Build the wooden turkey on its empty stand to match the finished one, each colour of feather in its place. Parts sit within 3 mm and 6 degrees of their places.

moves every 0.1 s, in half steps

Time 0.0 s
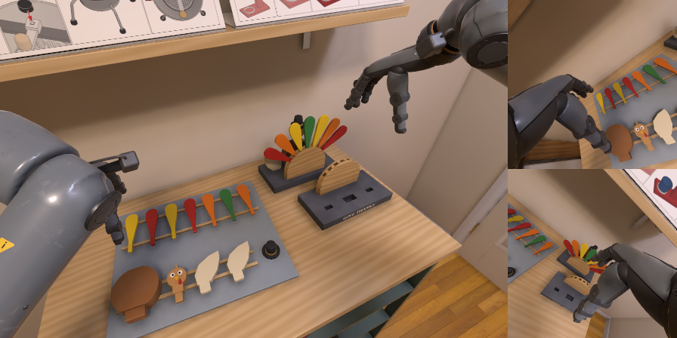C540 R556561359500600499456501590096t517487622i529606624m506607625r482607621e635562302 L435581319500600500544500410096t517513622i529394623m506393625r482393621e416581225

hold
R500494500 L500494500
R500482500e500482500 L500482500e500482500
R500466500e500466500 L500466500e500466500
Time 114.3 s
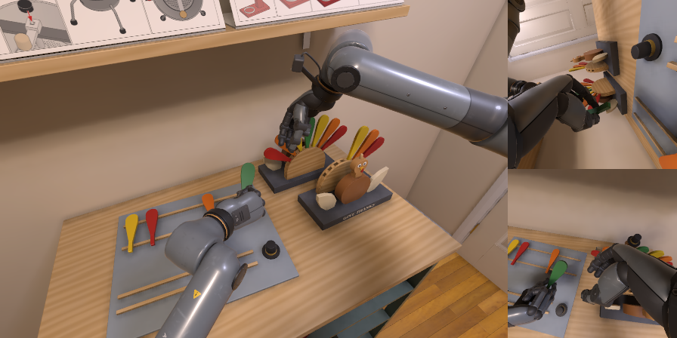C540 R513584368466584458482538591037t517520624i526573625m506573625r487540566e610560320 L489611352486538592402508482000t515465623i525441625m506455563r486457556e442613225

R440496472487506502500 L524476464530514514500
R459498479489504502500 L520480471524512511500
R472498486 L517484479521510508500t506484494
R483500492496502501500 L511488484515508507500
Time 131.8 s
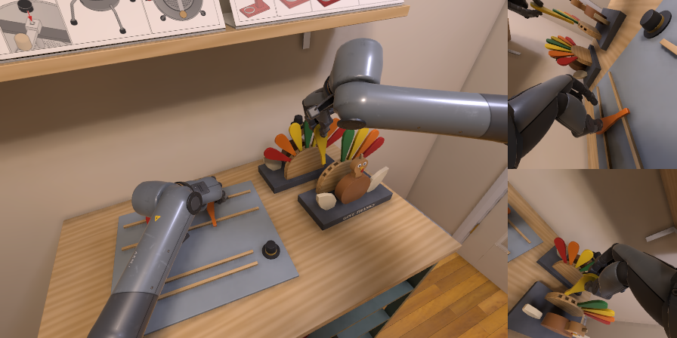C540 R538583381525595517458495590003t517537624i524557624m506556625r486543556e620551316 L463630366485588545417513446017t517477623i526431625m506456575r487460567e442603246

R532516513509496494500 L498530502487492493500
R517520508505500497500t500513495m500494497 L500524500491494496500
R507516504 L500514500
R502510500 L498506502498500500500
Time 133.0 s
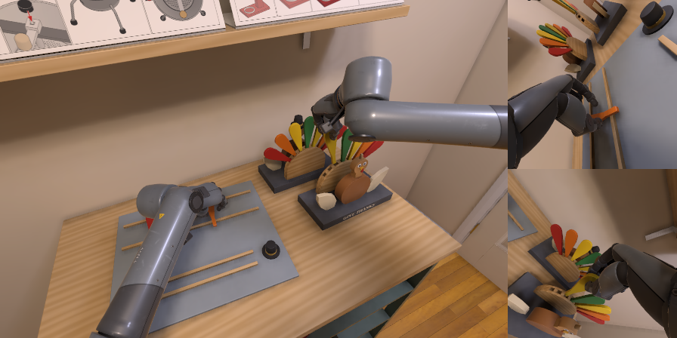C540 R544588384530593523454493588003t516537623i524557624m506556624r486543556e624551313 L462636367487592538419512442010t517473623i525436624m506456574r487460566e443603249

R505506503501496496500 L496508501500500498500t500495499i499506499m500500499r500500499
R504506501500498498500 L496508501t500503501i500496501m500500501r500500501
R504508501 L496508501
R504508501 L498506502t500503501
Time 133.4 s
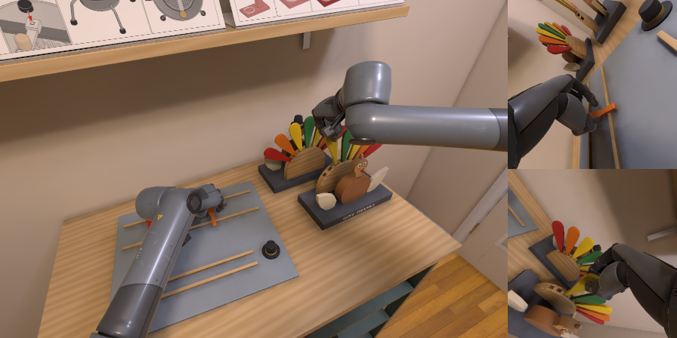C540 R545589384531592523453494588003t516537623i524557624m506556624r486543556e624552313 L461638367487592538419513442013t517474624i525433625m506456575r487460566e444603249

R504508503 L498506500
R504510501 L500506500
R502510500 L500506500
R502508500 L500506500
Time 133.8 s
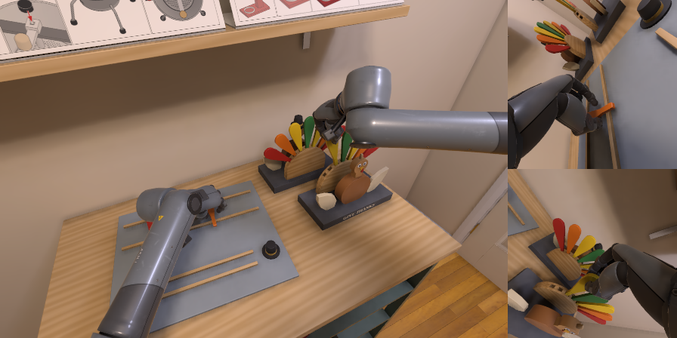C540 R546591385531592523453494588003t516537623i524557624m506556624r486543556e625553313 L461639367487592538419513442013t517474624i525433625m506456575r487460566e444603249

R502508500 L500508500
R504510501 L500508500
R504510503 L500506498
R504508503
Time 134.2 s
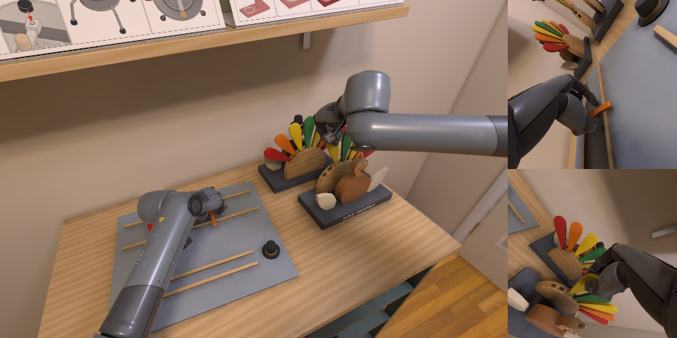C540 R546594385531592523453494588003t516537623i524557624m506556624r486543556e625553313 L461641367487592538419513442013t517474624i525433625m506456575r487460566e444604249

R502508500 L500500500
R502508500
R502510500
R502508500
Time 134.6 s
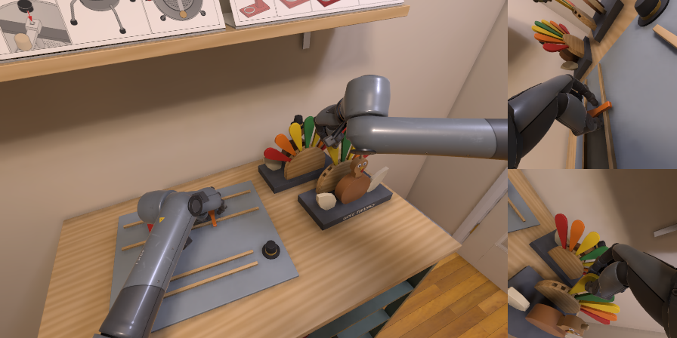C540 R547596385531592523453494588003t516537623i524557624m506556624r486543556e626554312 L461641367487592538419513442013t517474624i525433625m506456575r487460566e444604249

R502506500
R502506500
R502506500
hold
hold
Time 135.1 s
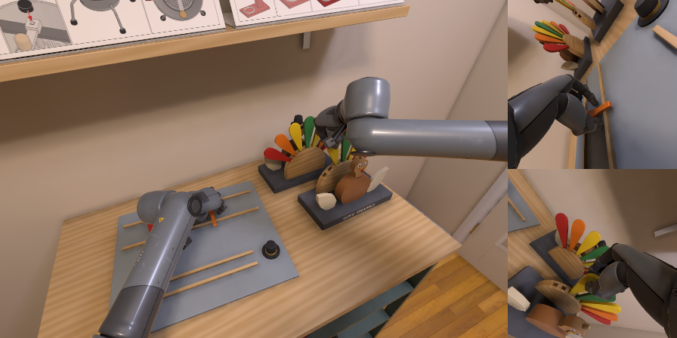C540 R547596385531592524453493588003t516537623i524557624m506556624r486543556e626555312 L461641367487592538420513442013t517474624i525433625m506456575r487460566e444604249

R502504500498500500500t501510497i500495499m500495498 Lt500496500i500502500
Rt500503499i500498499m500498499 L502500502t500494500i500504500
Rt500499500i500501500m500501500 Lt500494500
Rt500499500 L502500500t500495500i500504500
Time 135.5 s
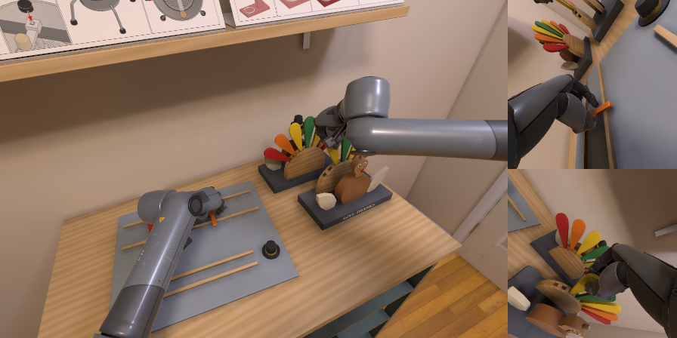C540 R547596385531592523453494588006t516535623i524558624m506557625r486543556e626555312 L461641367487592538420513442006t517469624i525436625m506456575r487460566e444604249

Rt500498500i500502500m500502500 Lt500495500i500504500
Rt500498500i500503500m500503500 Lt500495500i500504500
Rt500494500i501506500m500507500r500499502 Lt500495500i500504500
Rt501489500i501511500m500512500r500498506 Lt500497499i500503499
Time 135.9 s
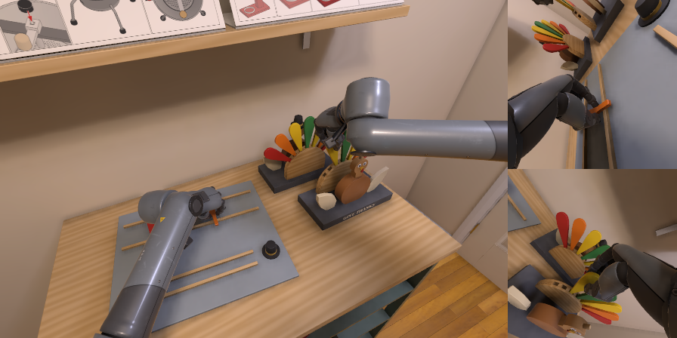C540 R547597385531592523453494588014t516531623i525562624m506562625r486543557e626555312 L461641367487592538419513442001t517465624i525439625m506456575r487460566e444604249

Rt501488500i501512500m500514500r500497506 Lt501492497i499508497m500500498r500500498
Rm500510500r500498507 Lt502487495i499513495m500500497r500500497
Rt500495500r500499505 Lt502485495i499514495
Ri500502500r500500504 Li499514495m500500497r500500497
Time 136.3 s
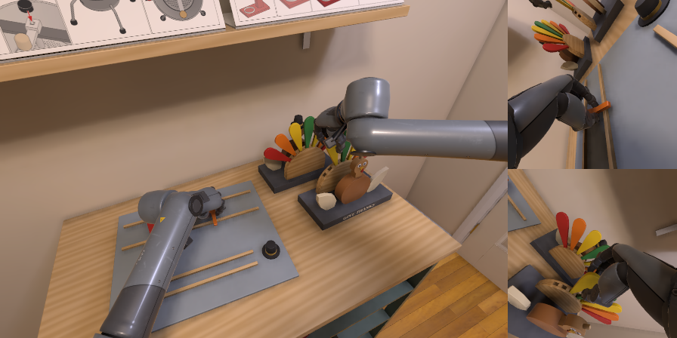C540 R547597385531592523453494588036t517521623i526573624m506573625r487540565e626555312 L461641367487592538419513442000t515464623i525440624m506456572r487460564e444604249

R500496500 L500496500t503485495i499515494m500500497r500500497
R493480496 L500478500505502503500t504485495m500500497
R483462492498502502500 L502456498511506506500i499515494m500500497r500500497
R467458483490506508500 L510438490519510508500m500500497
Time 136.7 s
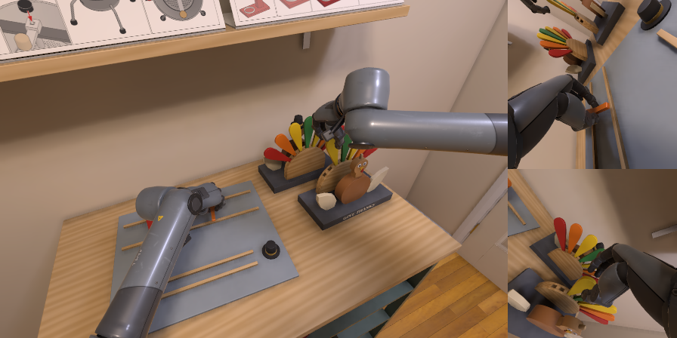C540 R545591384530593521454495589037t517520623i526573624m506574625r487540566e625553313 L462634367486589544417514445000t515464623i525441624m506456568r487460560e443603248

R454464476480512516500 L518432483524512511500m500500497r500499497
R450478476476516520500e465492519 L528442475528512514500t505484494m500500497
R451488478475516521500 L536458473530514514500
R455494481475516521500 L541470472532514515500m500499498r500499498
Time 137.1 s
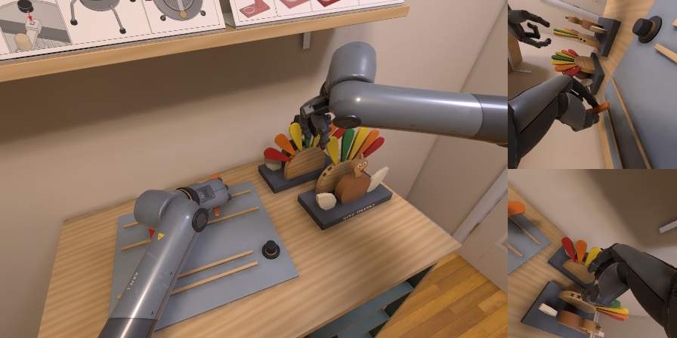C540 R533587378517599501465505593037t517520623i526573624m506574625r487540566e618552317 L468622362483575563411515457000t515463623i525441624m506456565r487459558e440607240

R455492481475516521500 L543474470532514515500
R455494479475514521500 L543476468530514514500
R455494479477514522500 L541476468530514514500
R455496479477516522500 L541476470530514514500e508512459
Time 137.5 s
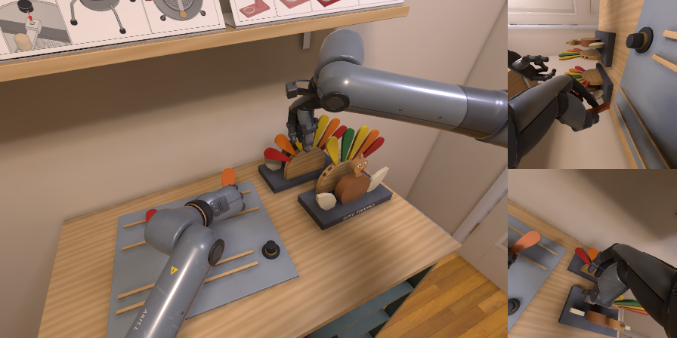C540 R523586373499598482474517595037t517520623i526573624m506574625r487540566e611554320 L478616356483557581406514470000t515463623i525441624m506455564r487458556e440611230

R455496479475516521500 L543478470530516514500t506485495r500499500e508510461
R457496479475516521500 L543478470530516514500
R457496479476516520500 L541478472530514514500
R455496479476514520500 L541476472532514515500
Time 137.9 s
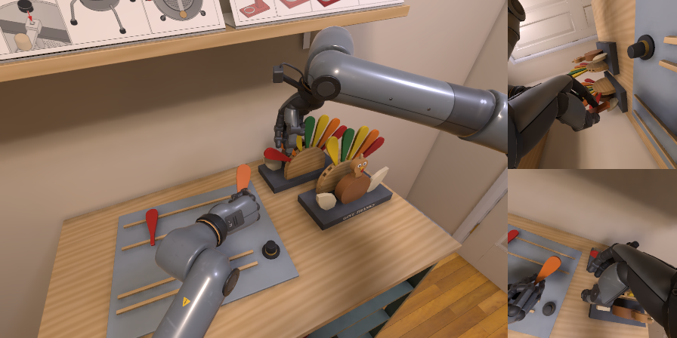C540 R512585368481592464481532593037t517520623i526573624m506574625r487540566e606556321 L487610350487535593402508484000t516464623i525441624m506455564r486457556e441613222

R455496479477514522500 L539476471530514512500
R463498480480512518500 L533480476524512511500
R472498486485510513500 L526484481520510510500
R480500490488508510500 L521490486515508507500
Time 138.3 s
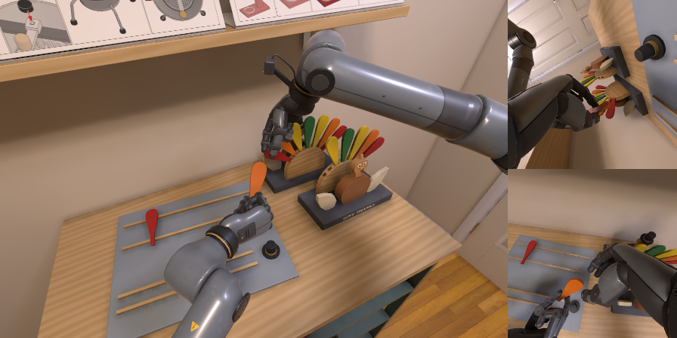C540 R504584364467583455485543589037t517520623i526573624m506574625r487540566e603559322 L494605345493517598400502493000t516464623i525441624m506455564r486457556e440613217

R487498493492506509500 L514494493509504504500
R491498494495504505500 L507496495506502501500
L505496497504502501500
R498500500
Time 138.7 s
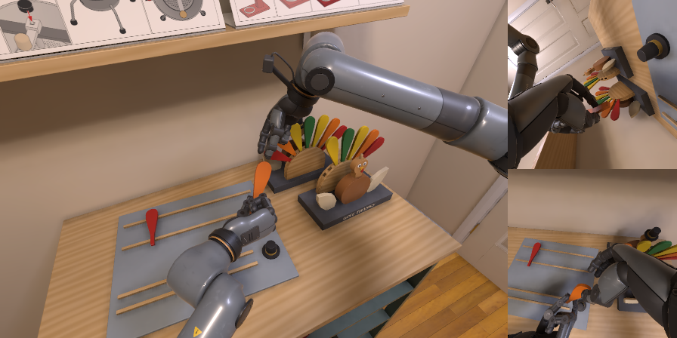C540 R503584363463580453486545588037t517520623i526573624m506574625r487540566e602560322 L496605344495513599400501495000t516464623i525441624m506455564r486457556e440613216

hold
hold
hold
R502516490500494512500t500505500i500496500m500495500
R502532480500488520500
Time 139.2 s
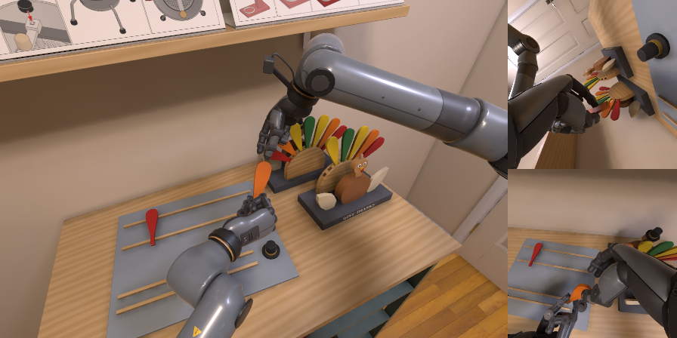C540 R502585362462579452483545588036t517521623i526573624m506573625r487540566e604561321 L495605344495513599400501495000t516464623i525441624m506455564r486457556e440612216

R497536477501492515500t500505500m500495500
R490530480501498506500t500504500i500496500m500495500
R487522483t500504500m500495500
R490514488t500504500i500496500m500495500
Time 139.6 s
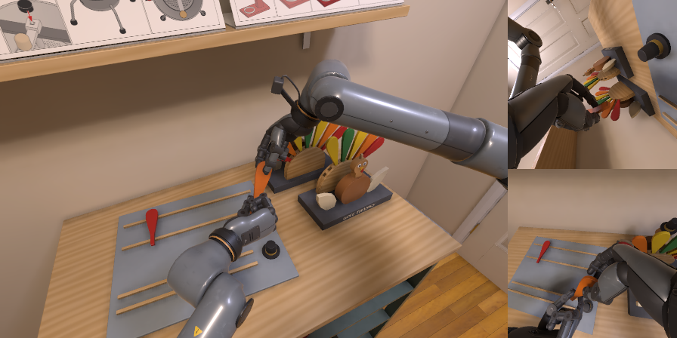C540 R501592358458576451476543587024t517527624i525568624m506566625r487540566e607567319 L496604344495513599400501495000t516464623i525441624m506455564r486457556e440612216

Rt500504500i500496500m500495500
Rt500504500i500496500m500495500
Rt500504500i500496500m500495500
Rt500504500i500496500m500495500
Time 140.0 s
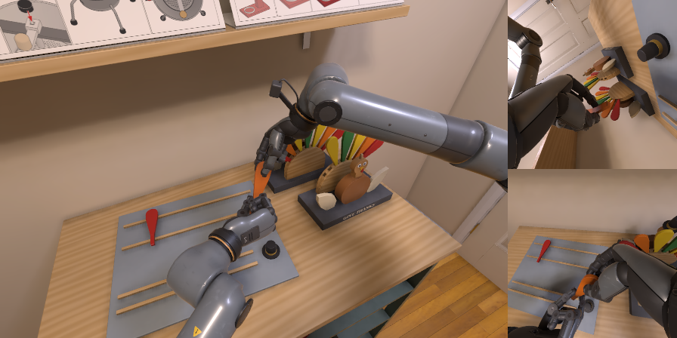C540 R500593357458576451476543587014t517531624i525563624m506560625r487540566e607567319 L496605344495513599400501495000t516464623i525441624m506455564r486457556e440612216

Rt500504500i500496500m500495500
Rt500504500i500496500m500495500
Rt500504500i500496500m500495500
Rt500499500i500496500m500500499 Lt506484495i499516494
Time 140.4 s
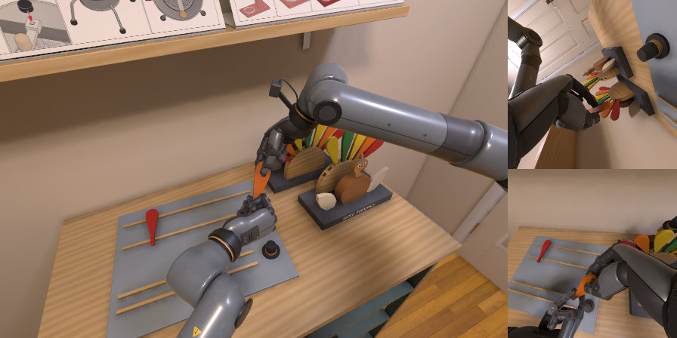C540 R500592357458576451476543587006t517534624i525558624m506556625r487540566e607567319 L496605344495513599400501495000t516464623i525441624m506455564r486457556e440612216

Ri500496500m500500499
Ri500495500
Rt500503500i500499500 Lt504488496i499512495
Rt501509498i500499499m500497499r500500499 L500498500t501496499i499504499
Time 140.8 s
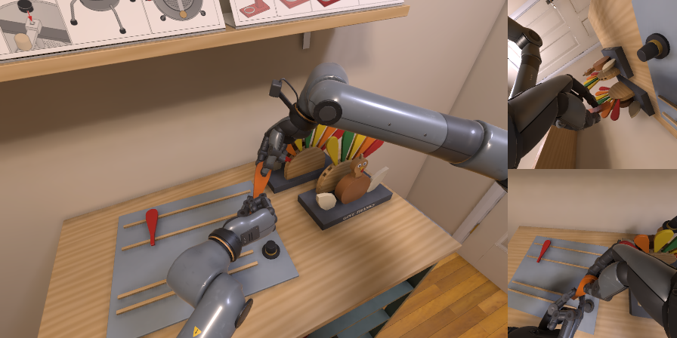C540 R500592357458576451476543587007t517532624i524555625m506556625r487540566e607567319 L496605344495513599400501495000t517464623i525440625m506455564r486457556e440612216

R500498500t501514496i500497498m500495498r500500497 Lt500501500i500499500
Rt501515495i500494497m500494497 Lt500501500i500499500
Rt501513496m500494497r500500497 Lt500502500i500498500
Ri499492497m500493497r500500497 Lt500502500i500498500
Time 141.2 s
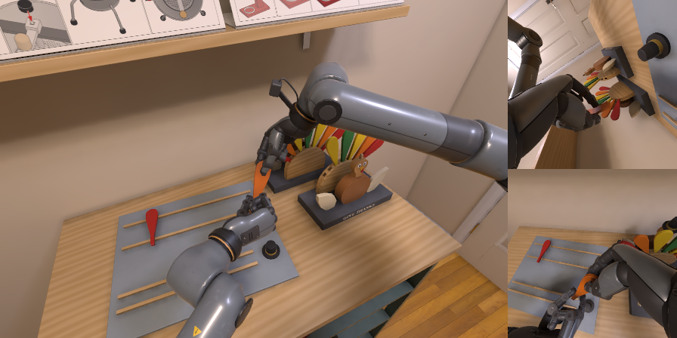C540 R500592357458576451476543587003t517536623i524556624m506555624r487540563e607567319 L496604344495513599400501495003t516466624i525438625m506455564r486457556e440612216

L500500498t501507500i501494500m500500502r500501502
Ri499493498r500500497 L500506490496498499500t501510500i501492500m500501505r500501505
L496516481491496496500i500495500m500502507r500501505
R504498501505498497500r500500497 L483526474481492492500t500505500m500501507r500501505
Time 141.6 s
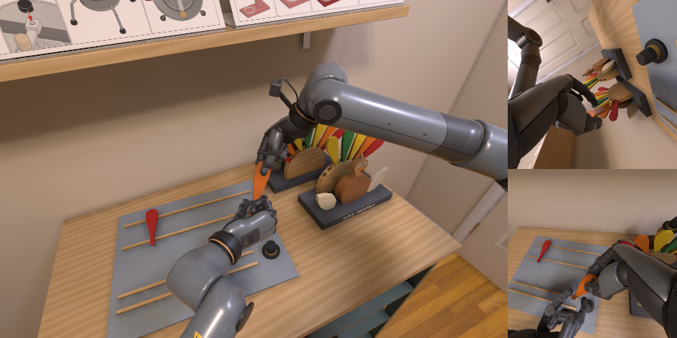C540 R500592357458576451476543587003t517536624i524556625m506555624r487540560e607567319 L495606342494516598400502493015t517475624i525431625m506456568r487458560e441613214

R507496504508496491500 L466530475476488489500m500500506r500501505
R511492508515494485500 L439526490474486487500r500501504e494496478
R516492513521490478500r500501499 L417520506472486486500r500501503
R517490516523488476500 L407516516472486486500m500500501
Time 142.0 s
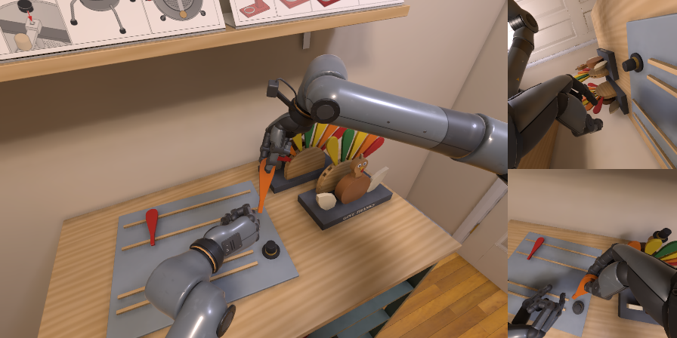C540 R503591359469585458476536590003t517535624i524556625m506555624r487541558e606563320 L483612340487536592402509483016t517477624i525431625m506456574r487459565e439612210

R517490516524488474500 L404514521474486487500i500499500r500500501
R520490514526488475500r500501499 L404514519474488489500r500500501e458460516
R520488514525488477500 L406512520474488489500
R518488514523490476500 L406514520474488487500
